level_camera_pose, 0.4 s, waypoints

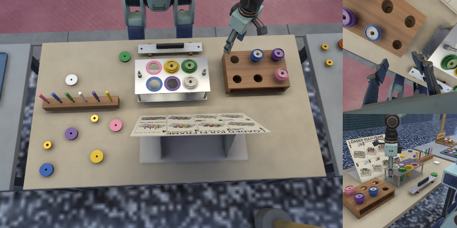R 247 866 581, -1 100 0, -68 -1 -74, 71. Base. Camera 1022, 1 95 32, 100 -1 0
R562717395499600500432499426071 B500500500

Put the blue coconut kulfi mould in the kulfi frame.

R588720391500600500432500427071
